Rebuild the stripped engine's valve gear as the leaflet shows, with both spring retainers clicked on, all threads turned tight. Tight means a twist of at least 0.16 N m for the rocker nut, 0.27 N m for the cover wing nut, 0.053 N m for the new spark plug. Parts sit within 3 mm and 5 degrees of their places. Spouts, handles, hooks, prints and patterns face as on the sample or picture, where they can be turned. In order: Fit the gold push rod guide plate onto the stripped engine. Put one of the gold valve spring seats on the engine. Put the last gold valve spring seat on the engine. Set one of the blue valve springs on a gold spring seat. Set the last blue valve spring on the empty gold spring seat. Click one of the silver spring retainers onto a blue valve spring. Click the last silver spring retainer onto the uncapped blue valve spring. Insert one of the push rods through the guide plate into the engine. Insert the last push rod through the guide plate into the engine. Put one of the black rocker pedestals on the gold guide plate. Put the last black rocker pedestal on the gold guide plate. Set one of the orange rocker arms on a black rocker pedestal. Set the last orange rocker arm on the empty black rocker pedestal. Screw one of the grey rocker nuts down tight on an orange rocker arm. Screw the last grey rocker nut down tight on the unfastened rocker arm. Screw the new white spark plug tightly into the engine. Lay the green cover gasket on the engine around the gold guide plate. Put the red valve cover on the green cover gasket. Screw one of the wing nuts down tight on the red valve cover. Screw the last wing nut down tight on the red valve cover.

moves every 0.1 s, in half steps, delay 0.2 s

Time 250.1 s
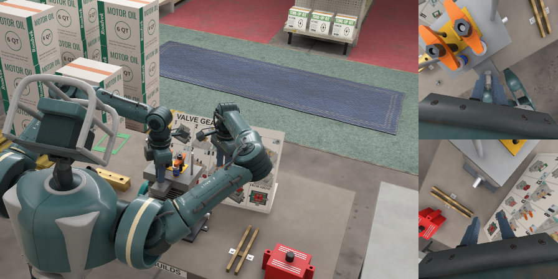C531 R525730582500600500452500588038e538669508 L475724557501600501554500416017e402662577

L500500500500388500500e498468474
L500500500498388500500
L500498500500388500500e501466471
L500500500500388500500
L500500500500388500500e502466465
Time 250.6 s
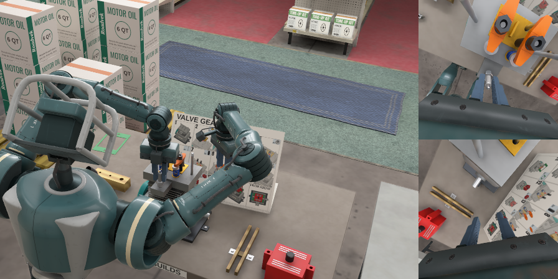C531 R525730582500600500452500588038e538670508 L475724557501600500600499501017e402654570

L500500500500388498500
L500498500500388498500e502468458
L498500500500396500500
L500500500500434500500
L500500500500474500500
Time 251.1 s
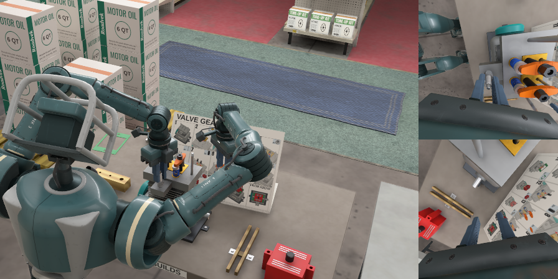C531 R525730582500600500452500588038e538670508 L475724557501600500554499584017e403646560

hold
L500500500500500500484
hold
hold
hold
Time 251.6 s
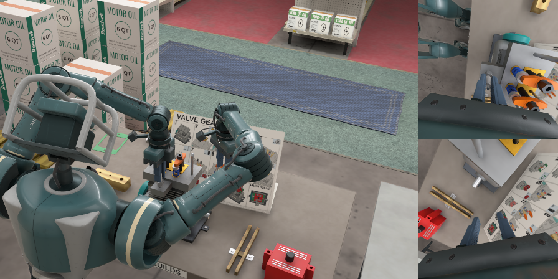C531 R525730582500600500452500588038e538670508 L475724557501600500543500590011e403646559

L500500500500508500500
L500500500500546500500
L500500500500586500500e495520532
L500500500500608500500
L500500498500612500500e496530536
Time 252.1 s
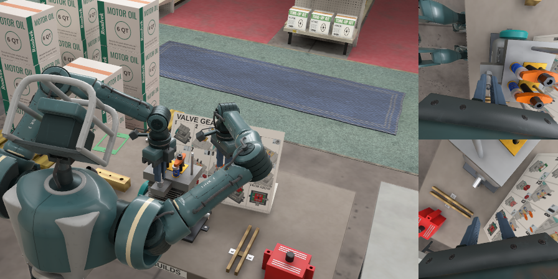C531 R525730582500600500452500588038e538670508 L475724557501600500569499572011e402648563

L500500498500612500500
L500500498500612500500e499532531
L500500498500610500500
L500500498500612500500e500530527
L500500498500612500500
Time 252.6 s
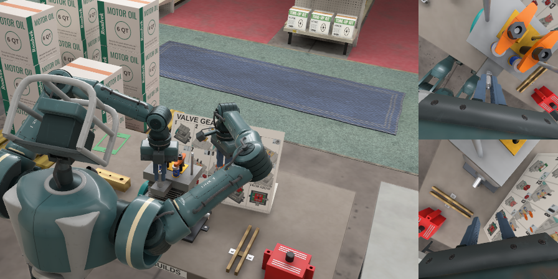C531 R525730582500600500452500588038e538670508 L475724557501600500598499480011e402656572

L500500498500612500500
L500502498500612500500e503530522
L500502498500612500500
L498502499500612500500
L498502499500612500500e503528514
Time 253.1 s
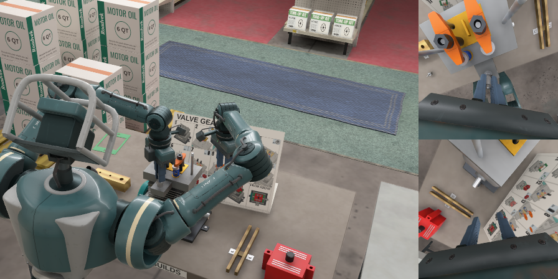C531 R525730582500600500452500588038e538669508 L475724557501600500535499406011e402664578

L498502499500612500500
L498502499502612500500
L498502500502612500500e507524511
L498502500500612500500
L498502500500612500500
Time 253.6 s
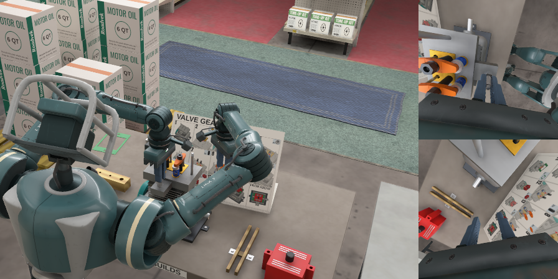C531 R525730582500600500452500588038e538670508 L475724557501600500439501421011e403672582

L500502500502612500500e506522507
L500502500500612500500
L500502500500612500500
L500502500502612500500e505520505
L500502500502612500500
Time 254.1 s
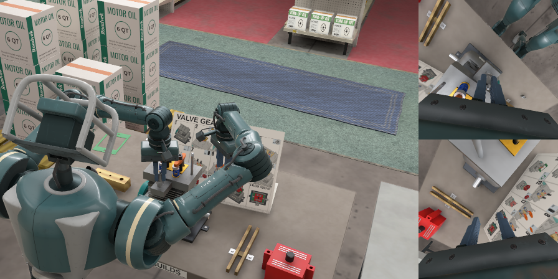C531 R525730582500600500452500588038e538670508 L475724557501600500400501510011e405679584

L500502500502612500500
L500502500502612500500e505516503
L500502500502612500500
L502502500500612500500
L502502500500612500500e506512501
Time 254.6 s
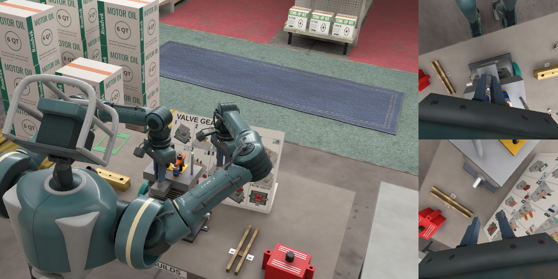C531 R525730582500600500452500588038e538670508 L474724557501600500455500589011e406684585

L502502500500606500500
L502502500500568500500
hold
hold
hold
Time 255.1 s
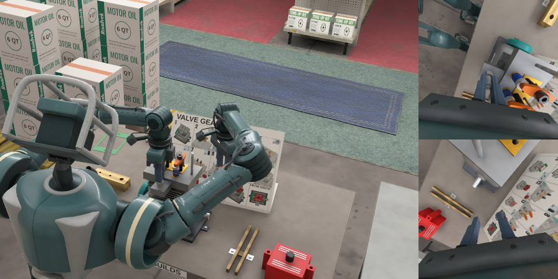C531 R525730582500600500452500588038e538670508 L474724557501600500524500597011e407686586

L501502498500500500510
L501502498500500500506
L500500500
hold
L500500500500476500500
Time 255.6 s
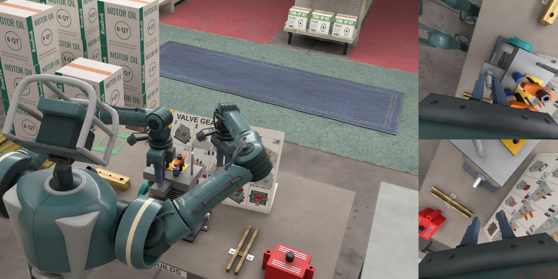C531 R525730582500600500452500588038e538670508 L475725557501600500524500597017e407686585

L500500500500432500500
L500500500500400500500
L500500500502390500500e493480498
L500500500500388500500
L500498500500386498500
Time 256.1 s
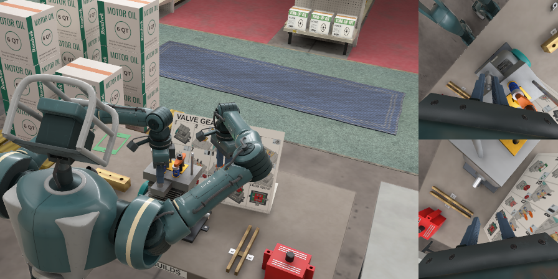C531 R525730582500600500452500588038e538670508 L475725557501600500464500593017e406684585

L500500500500386498500e493480498
L500500500500388500500
L500500500500388500500e496474493
L500500500500388500500
L500500500500388500500
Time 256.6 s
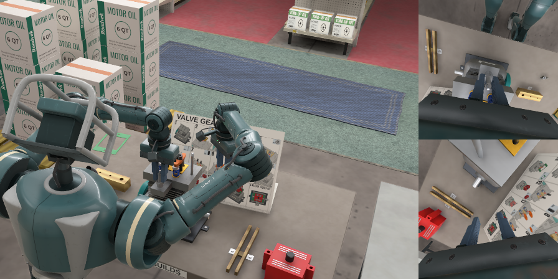C531 R525730582500600500452500588038e538670508 L475724556501600500402501519017e405679584

L500500500500388500500e494476493
L500500500500388500500
L500500500500388500500
L500500500500388498500e493474489
L500500502500388498500
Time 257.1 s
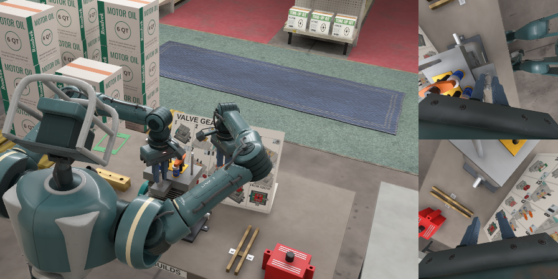C531 R525730582500600500452500588038e538669508 L475724556501600500432501427017e404673582

L500498500500388500500e495470487
L500500500498388500500
L500500500500388500500e496470484
L500500500500388500500
L500498498500388500500e493468481
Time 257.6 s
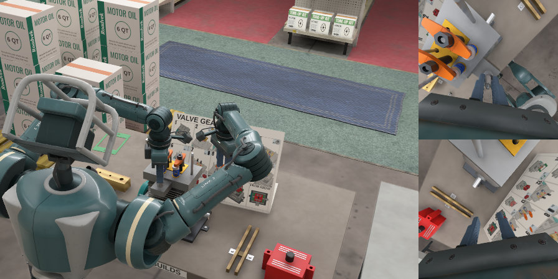C531 R525730582500600500452500588038e538670508 L475725557501600500527500404017e403666579

L500500500500388498500
L500500500500388498500e496466476
L500500500500388500500
L500500500500388500500e499466471
L500500500500390500500
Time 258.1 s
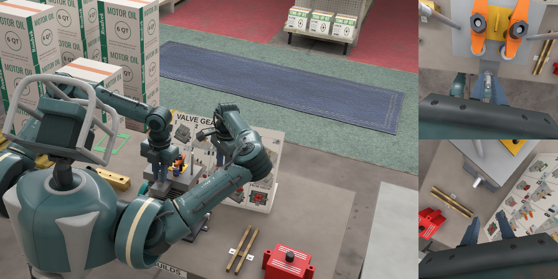C531 R525730582500600500452500588038e538670508 L475724557501600500596499471017e402658573

L498500500500388500500e500466467
L500500500500388498500
L500498500500388498500
L500500500500388500500e505470460
L500500500500412500500
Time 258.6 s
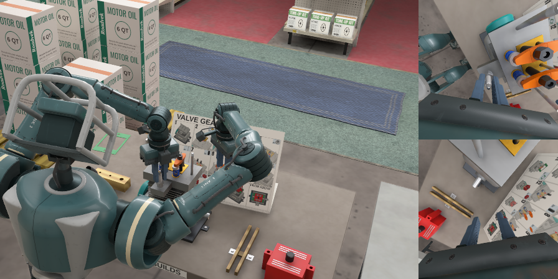C531 R525730582500600500452500588038e538670508 L475724556501600500575499566017e402649565

L500500500500456500500
hold
hold
L500498500500500500483
hold
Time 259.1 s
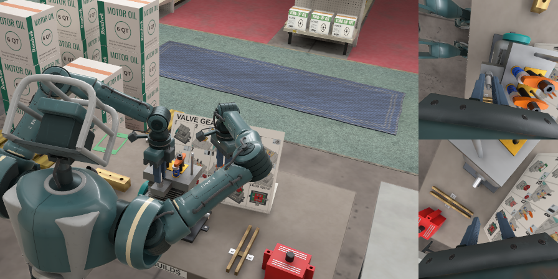C531 R525730582500600500452500588038e538670508 L475725557501600500544500590017e403646561

hold
hold
L500500500500524500500
L500500500500568500500e495516524
L500500500500600500500
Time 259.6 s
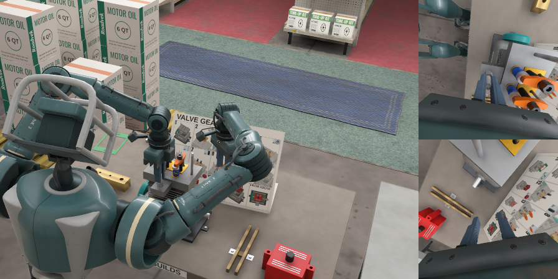C531 R525730582500600500452500588038e538670508 L475724557501600500549500587011e403647561

L500500500500610500500e497530538
L500500498500612500500
L500500498500612500500e498532533
L500500498500612500500
L500500498500612500500e500530527
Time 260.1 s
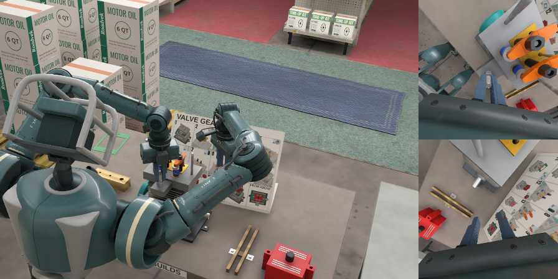C531 R525730582500600500452500588038e538670508 L475724557501600500599499510011e402655571

L500500498500612500500
L500500498500612500500
L500500498500612500500e503530520
L500500498500612500500
L500500498500612500500
